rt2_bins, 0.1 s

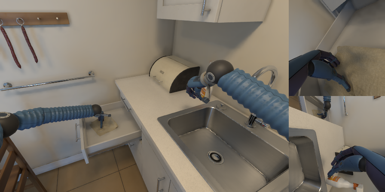R 909 -206 1087, 47 -24 -85, 45 89 0, 18, tips 15 25 144, 23 58 142, 6 58 142, -11 58 138. L 962 499 638, -3 6 -100, -87 -49 0, 69, tips 15 1 143, 23 -83 142, 6 -83 142, -11 -84 137. Camera 241 -167 1457, 80 31 -51, 36 -93 0

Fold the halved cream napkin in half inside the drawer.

0 128 128 128 128 128 128 217 128 128 128 128 128 128 128 128 128 128 128 128 128 128 133 128 128 128 108 128 128 128 128 128 128 128 128 128 128 128 128
